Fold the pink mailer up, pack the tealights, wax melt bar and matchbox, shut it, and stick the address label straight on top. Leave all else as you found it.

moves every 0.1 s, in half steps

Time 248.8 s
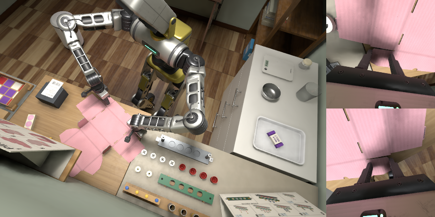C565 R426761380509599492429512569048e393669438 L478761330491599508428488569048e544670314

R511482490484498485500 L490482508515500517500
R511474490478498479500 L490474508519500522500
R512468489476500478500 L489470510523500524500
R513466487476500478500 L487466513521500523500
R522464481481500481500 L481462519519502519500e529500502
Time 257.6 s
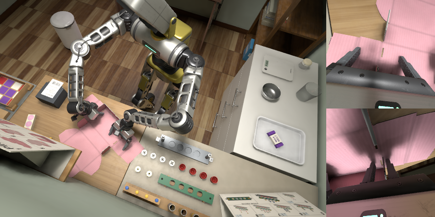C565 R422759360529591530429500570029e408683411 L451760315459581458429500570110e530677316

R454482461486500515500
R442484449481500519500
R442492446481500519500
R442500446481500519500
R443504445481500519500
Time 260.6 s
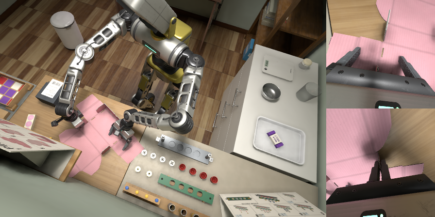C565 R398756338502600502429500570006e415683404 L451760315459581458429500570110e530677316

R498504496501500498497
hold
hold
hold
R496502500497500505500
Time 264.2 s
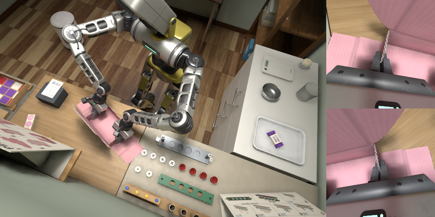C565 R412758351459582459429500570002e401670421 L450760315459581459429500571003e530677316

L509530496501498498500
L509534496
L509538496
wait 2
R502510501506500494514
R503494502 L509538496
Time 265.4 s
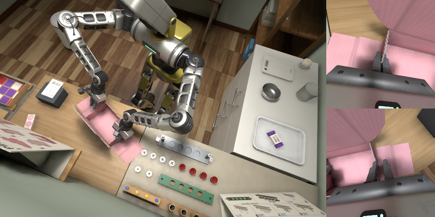C565 R414742363465589470430496571016e398659429 L450760315458581459430500571003e530677316

R445488574537504483500
R434504574538506481500
R430512569537506483500e477522552
R426520564537506483500
R427532558535504482500
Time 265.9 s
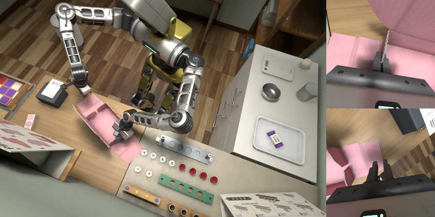C565 R396744382480598503432484571016e393660443 L450760315458581459430500571003e530677316

R444554540527502487500
R464572522519502493500
R483566508509502496500e495552490
R494548501
R498534499
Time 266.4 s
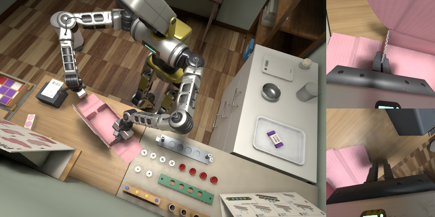C565 R389758387486598515432480570016e391671442 L450760315458581459430500571003e530677316

R500526496
R499520494
R498516496
R498512496
hold
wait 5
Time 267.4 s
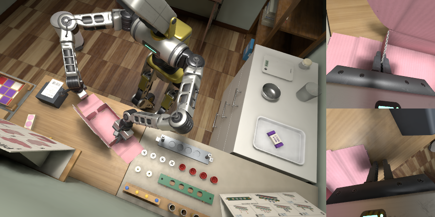C565 R390761387486598514432480570015e392672441 L450760315458581459429500571003e530677316

R504510490502500501485
R512510484
R519508477
R521506475
R515506481
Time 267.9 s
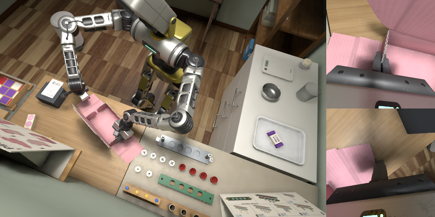C565 R392761384485598516432478570000e393673438 L450760315458581459429500571003e530677316

R508506488496500495500
R506500490487500487500
R508494488476500478500
R511480486467500467500
R516468479461498461500
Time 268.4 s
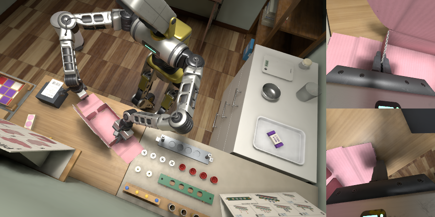C565 R393760384498600502431497572000e390674447 L450760315459581459429500571003e530677316

R525460471458498459500
R534458462458500461500
R547464449459500460500
R554480442463498465500e500524512
R539520458481498481500
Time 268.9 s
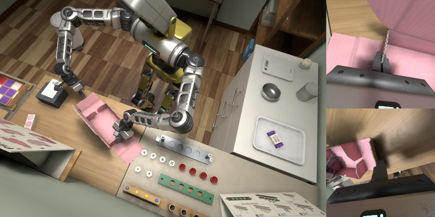C565 R401750375531590468437544564000e389678460 L451760315459581459429500571003e530677316

R511540483500500500500
R502548494507500507500
R504544493
R505534492503500502500
R505522492503500502500
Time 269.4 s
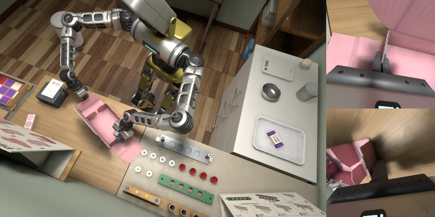C565 R403759373529591470437542565000e389682456 L451760315459581459429500571003e530677316

R504496490498500499500
R508472488494500494500
R512458484492500490500
R518454479492500490500
R523458472494500494500
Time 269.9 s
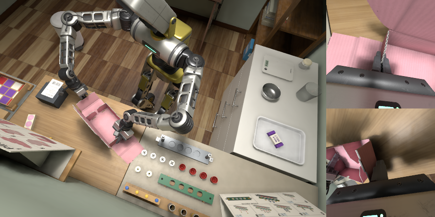C565 R406753371533588465439548563000e389681457 L451760315459581459429500571003e530677316

R525466471498500496500
R516482479e500488488
R506496490e500492493
Re500496500
hold
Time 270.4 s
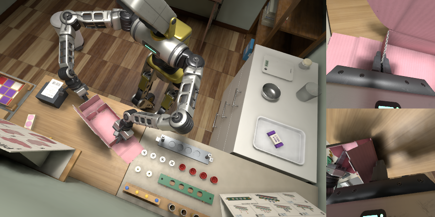C565 R409748367534587464440550562000e389678455 L451760315459581459429500571003e530677316

hold
R500504496500500500540
R500504496500500500540
R500504496500500500538
hold
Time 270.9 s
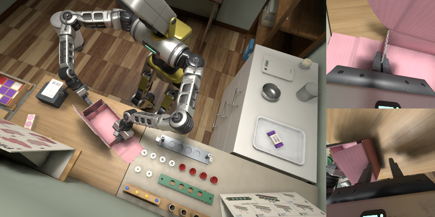C565 R409748367534587464440550562046e389678455 L451760315459581459429500571003e530677316

R499502494
R504498483494504506500
R508494469487510513500
R515494458485514519500
R521494452486516522500
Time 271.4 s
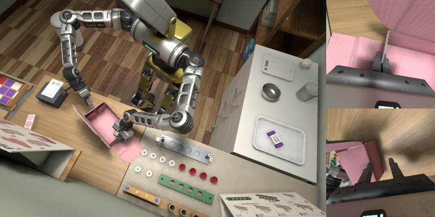C565 R411746362525586456439549562046e389676454 L451760315459581459429500571003e530677316

R523494448491514525500
R523492448493512529500
R524502451499510535500
R515512462504510538500
R501526477506510542500
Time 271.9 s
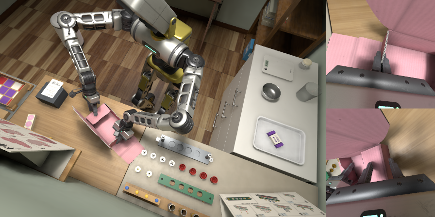C565 R417745351494587451433533567046e393670439 L451760315459581458429500570003e530677316

R490536486507510545500e526500429
R487540491507508545500
R487536491505504544500
R490530494502502537500
R489524498500502526500
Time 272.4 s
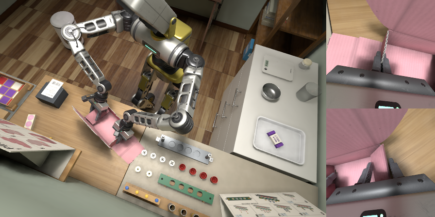C565 R415753349459579455430504571046e400672422 L451760315459581458429500570003e530677316

R485520505499502513500
R483518508
R487514506
hold
hold
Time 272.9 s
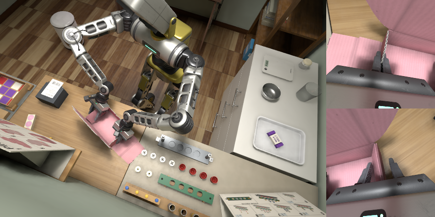C565 R413756351454576454430501572046e400674422 L451760315459581458429500570003e530677316

hold
R496504500502500501461
R494506501
hold
R488506504
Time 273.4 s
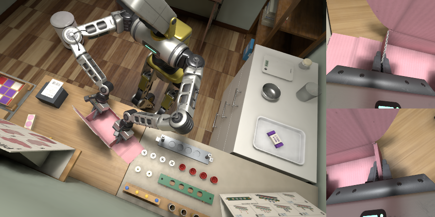C565 R413756351455576454430501571011e400674422 L451760315459581459429500570003e530677316

R493514500
R493524500502502501500
R493534500
R494542498
R494546498
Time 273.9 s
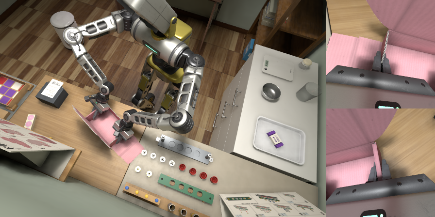C565 R413757351454576454430500571009e400675422 L451760315459581459429500570003e530677316

R494550498
hold
R494544498
hold
hold
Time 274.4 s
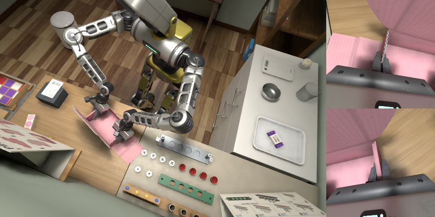C565 R413758351454577455430500571009e400676422 L451760315459581459429500570003e530677316

R494538498 L503516502501500498513
R494532498 L506492506
L519458519
R494530498 L527424524501500498500e534444495
L540420519506498487500e533430500
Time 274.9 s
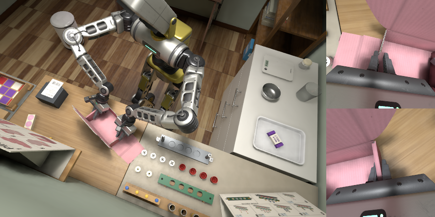C565 R413758351455577455430500571009e400676422 L456749319460583460429501571016e534671315

L550432499511498476500
L560458465516496467500
L565484435519496462500
L564502418520496461500
L563508417519498462500
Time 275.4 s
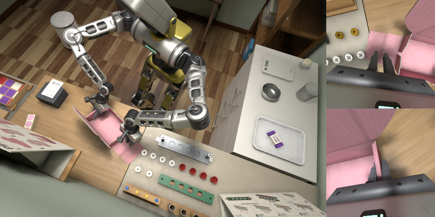C565 R413758351455577455430500571009e400676422 L473741306489595472429512569016e544660316

L561518416519498462500
L556532420518498464500
L541558439514498471500
L525576461508498479500e474550496
L511568479e482550495
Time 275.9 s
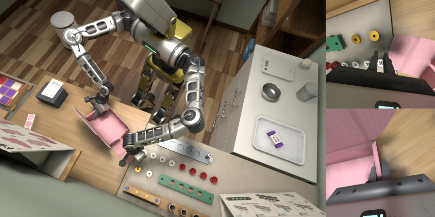C565 R413758351455577455430500571009e400675422 L484754291514598485431521570016e540668315

L501548491e489530498
L497534498500500500500
L498528499
L498522496
L497516498
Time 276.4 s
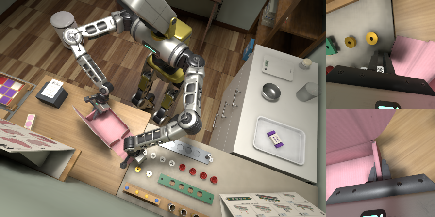C565 R413758351455577455430500571009e400675422 L485761290514598485431521570016e538673314

hold
L498506499
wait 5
L494506506501498498485
L489504514
L482502517
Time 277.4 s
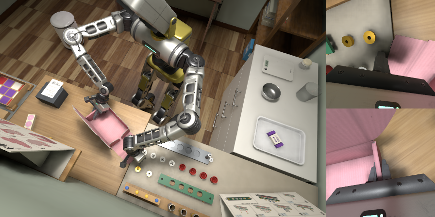C565 R413758351455577455430500571009e400675422 L484761292515598485431521569000e537674315

L481500514
L487502509
L493504503502500501500
L492498505511500512500
L491490506524500522500
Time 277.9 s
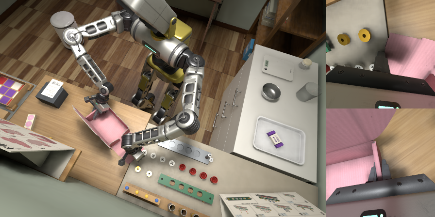C565 R413758351455577455430500571009e400675422 L482761294512598487430518569000e537674314

L487480509534500531500
L481472514540500537500
L473464523541500540500
L463462531541502540500
L450468544541502540500
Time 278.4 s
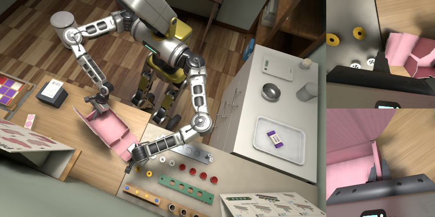C565 R413758351455577455430500571009e400675422 L479752297481596519431473568000e552677314

L446482551536502537500
L461520535517502518500
L483554513499500497500
L492562505494500491500e477510499
L493546503496500495500
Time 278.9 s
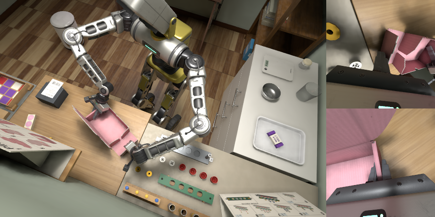C565 R413758351455577455430500571009e400675422 L472755304469590531436457564000e551682314

L492534502497500498500
L492524502497500498500
L488498507502500501500
L487472509507500507500
L483456515511500509500
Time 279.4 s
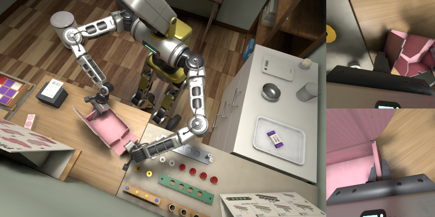C565 R413758351455577455430500571009e400675422 L471757305469590530436456564000e550683314

L477454521511500509500
L473460523
L472468525505502503500
L480482516
hold
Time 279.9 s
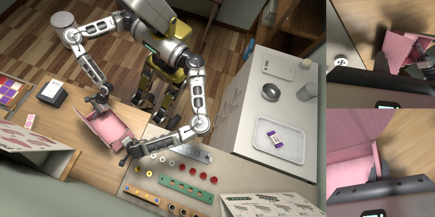C565 R413758351455577455430500571009e400675422 L466747310465587535439451562000e550680314

hold
hold
hold
L497504498
hold
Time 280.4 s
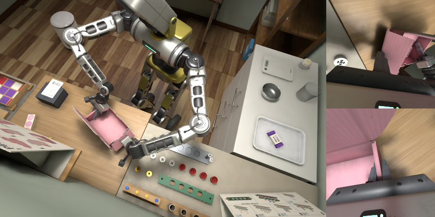C565 R413758351455577455430500571009e400675422 L466747310465587535439450562000e550680314

hold
hold
L497502498500500500540
L497502498500500500540
L496504500500500500538
hold
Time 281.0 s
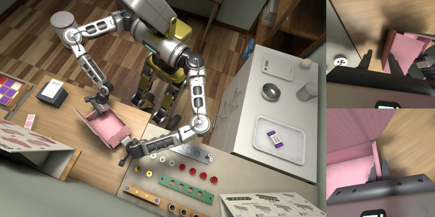C565 R413758351455577455430500571009e400675422 L466747310465587535439450562046e550680314

L493502500499498502500
L480498506492492509500
L465494513484486514500
L455494519480486516500
L449496520478486512500
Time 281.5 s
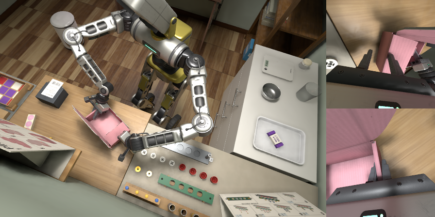C565 R413758351455577455430500571009e400675422 L460745313455586524439451562047e552679314

L449496520473486509500
L453496518469486504500
L459504516465488499500
L467516510460490496500
L481530500457492494500
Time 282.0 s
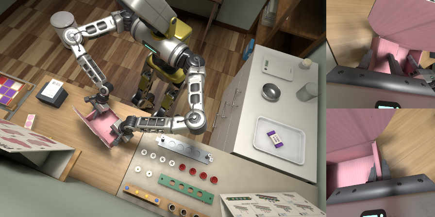C565 R413758351455577456430500572009e400675422 L450745318451587492433469567046e543671314

L489536491455492493500
L491538487456494495500
L491532487459496498500
L493526488467498500497
L501524484477498502500e481518504
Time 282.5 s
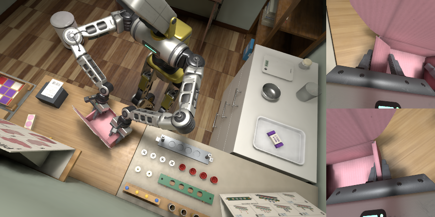C565 R413758351455577456430500572009e400675422 L448752317455579458430497571046e531675316

L507520481
L508516484
L505510489
L500506493499500497500
hold
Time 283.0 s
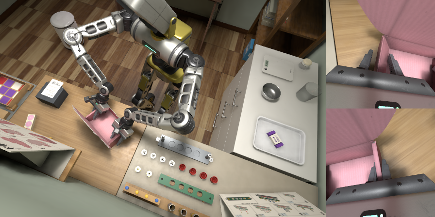C565 R413758351455577456430500572009e400675422 L449755315454576455429499571044e531676315

L499504494498500499503
hold
L499506494501498498500
hold
hold
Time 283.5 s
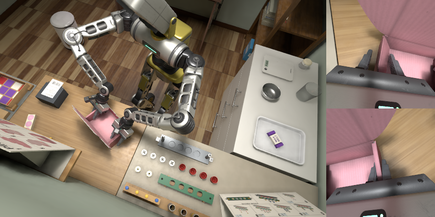C565 R413758351455577456430500572009e400675422 L449755314454576454429500571047e531676315

L502506494500500500460
L503506492
hold
L503504488
R492530502 L498514496
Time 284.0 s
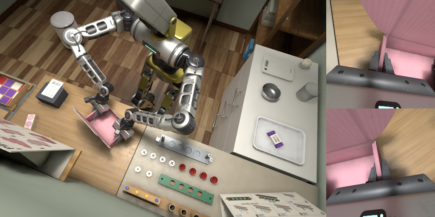C565 R413758351455577455430500571009e400675422 L450755314454576455429499571012e532677315

L497524498
L497532498
L497540498
L497544501502500497500
L497546501
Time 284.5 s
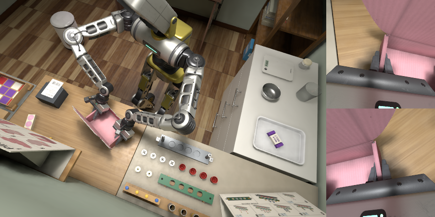C565 R413758351455577455430501571009e400676422 L450757313454575453429500570009e532678315

L497546501
hold
hold
R496516500501502503531 L497520501503500499530
R497506498 L500502500
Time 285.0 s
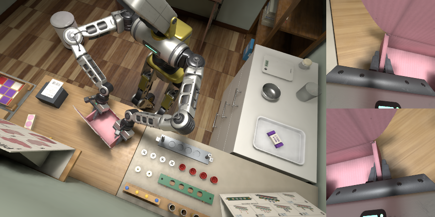C565 R413758351455578456430500571009e400675422 L450758313455577455429500571024e532678315

R498504496498502503500 L500496500499500502500
R500498500 L502492501
R516472515 L519468519
R534442531 L536438537
R544426542 L548422547
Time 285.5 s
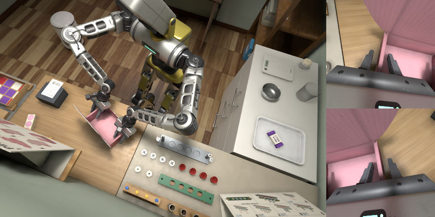C565 R417752354454577455430500572040e399672423 L454751317455577454429500571040e536674315

R541428547500500500500 L552424545501500498500e542446498
R528436556507498493500 L563434538512498489500
R515444569516496486500 L577444532523494479500
R494458579522494481500 L592458523529492473500
R478470586524494477500 L603470513532494468500
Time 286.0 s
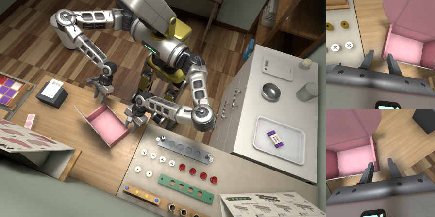C565 R422735371462584462428499570040e395659437 L473734327466587464427500568040e552661315

R467480588525494476500 L606476508535494468500
R465484589527494477500 L599478508533494471500
R462486590527494477500 L564488508522496481500
R466486583523494479500
R478492553514496485500
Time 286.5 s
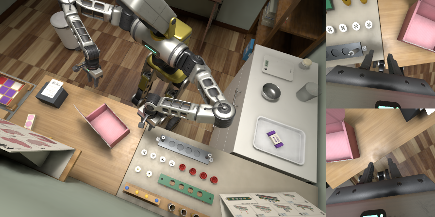C565 R413730394483597480424500565040e391658467 L492729329485597483424500565040e568659319

hold
hold
hold
L500500500
hold
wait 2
